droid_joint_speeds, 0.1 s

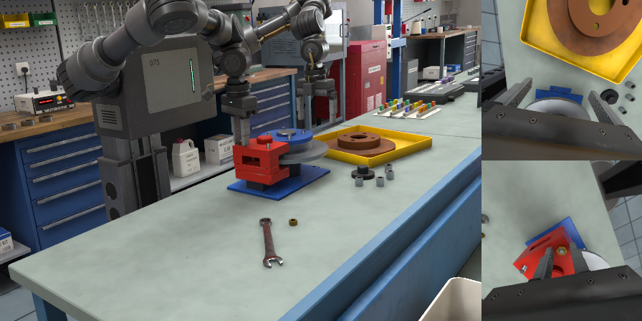R joints 116 0 -101 117 -69 18 135, 384 -1 144, 0 0 -100, -95 30 0, 32. L joints 125 48 -120 129 -74 16 73, 421 323 142, 0 0 -100, 100 -7 0, 110. Torso joints 711. Base. Camera 1210 -950 459, -63 72 -29, 76 64 -7

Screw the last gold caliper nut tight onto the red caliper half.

[0.07, 0.03, 0.06, 0.01, -0.02, 0.09, 0.00, 0.71, 0.00, 0.00, 0.00, 0.01, 0.00, 0.00, 0.01, 0.00, 0.001, 0.000, 0.000, 0.00]
